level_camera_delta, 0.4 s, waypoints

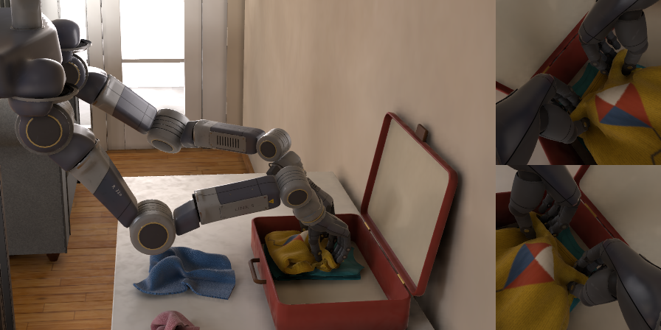R 186 808 1579, -4 100 8, 85 -1 52, 7, tips 17 38 124, 22 61 126, 4 60 126, -12 58 122, -28 59 109. L 174 806 1683, -2 100 -9, -96 0 28, 10, tips 17 -36 124, 21 -61 125, 4 -60 125, -13 -60 122, -28 -61 109. Base. Camera 858, 1 35 94, 100 -2 0

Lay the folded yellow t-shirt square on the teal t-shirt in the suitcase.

R500502500500501500516t496487501i498504499m500505499r500507500l500508500 L500503500500499500517t495511501i501497500m499493501r500495500l500495500 B500500500
